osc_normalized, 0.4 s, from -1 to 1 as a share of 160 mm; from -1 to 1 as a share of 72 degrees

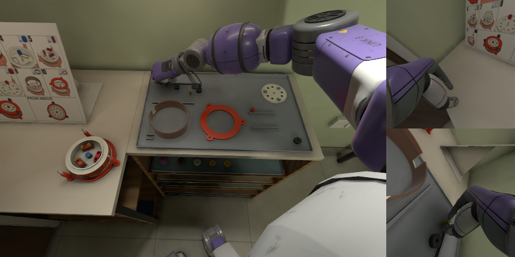R 621 -181 25, 42 -11 -90, 43 90 9, 7, tips 15 31 124, 15 63 125, 7 44 74, -10 40 66. L 511 364 133, 0 0 -100, -71 -71 0, 9, tips 15 -29 124, 15 -64 125, 7 -43 74, -10 -40 66. Base. Head -29 60. Camera 130 -33 533, 44 -25 -86, -49 -87 0

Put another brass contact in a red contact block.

[0.000, -0.001, -0.003, 0.000, 0.000, 0.000, 1.00, 0.000, 0.029, 0.000, 0.003, -0.024, 0.000, 0.000, 0.000, 0.000, 0.000, 0.000, 0.000, 0.000, 0.000, 0.000, 0.000, 0.000, 0.000, 0.81, 0.000, 0.000, 0.000, 0.000, 0.000, 0.000, 0.000, 0.000, 0.000, 0.000, 0.000, 0.000, 0.000, 0.000, 0.000, 0.000, 0.000]
